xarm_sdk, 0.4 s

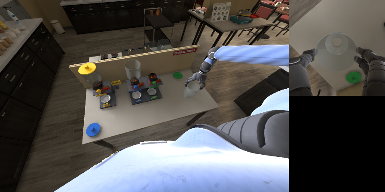R 595 -659 177, 1 0 -100, 59 81 0, 116, tips 0 -71 177, 15 68 178, -15 67 179. Base. Head -15 56. Camera 124 -29 929, 54 -14 -83, -26 -97 -1
arm.set_servo_cartesian([594.9, -659.3, 176.8, 179.8, 0.3, 144.1])
arm.set_gripper_position(647)
arm.move_thumb(0.0, -71.4, 177.5)
arm.move_index(15.2, 67.6, 178.2)
arm.move_middle(-15.2, 66.6, 178.6)
base.move(0.0, 0.0, 0.0)
head.move(-14.9, 56.0)

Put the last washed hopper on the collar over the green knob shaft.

arm.set_servo_cartesian([596.7, -654.5, 190.3, 179.9, 0.3, 144.1])
arm.set_gripper_position(559)
arm.move_thumb(0.0, -47.6, 177.5)
arm.move_index(15.2, 46.8, 178.2)
arm.move_middle(-15.2, 46.9, 178.6)
base.move(-0.1, -0.1, 0.0)
